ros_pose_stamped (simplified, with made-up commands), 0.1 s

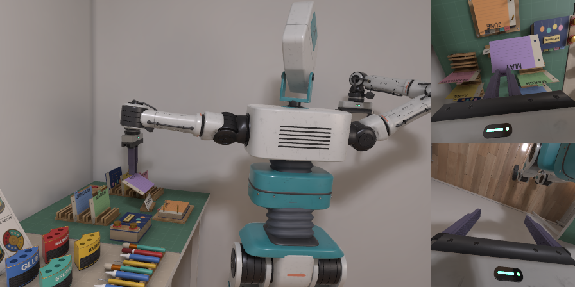R 286 -335 375, 0 0 -100, 0 100 0, 128. L 340 604 176, -1 -3 -100, -98 21 0, 18. Base. Camera -1027 360 561, 98 -8 -17, -7 -100 6
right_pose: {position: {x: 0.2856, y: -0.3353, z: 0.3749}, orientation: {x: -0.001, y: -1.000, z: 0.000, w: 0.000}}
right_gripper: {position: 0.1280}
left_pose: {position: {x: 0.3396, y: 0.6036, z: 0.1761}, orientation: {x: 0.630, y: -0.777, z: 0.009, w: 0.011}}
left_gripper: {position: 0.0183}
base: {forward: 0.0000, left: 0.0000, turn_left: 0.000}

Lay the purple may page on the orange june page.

right_pose: {position: {x: 0.2854, y: -0.3354, z: 0.3749}, orientation: {x: -0.001, y: -1.000, z: 0.000, w: 0.000}}
left_pose: {position: {x: 0.3455, y: 0.5580, z: 0.1563}, orientation: {x: 0.627, y: -0.773, z: 0.059, w: 0.074}}
left_gripper: {position: 0.0003}
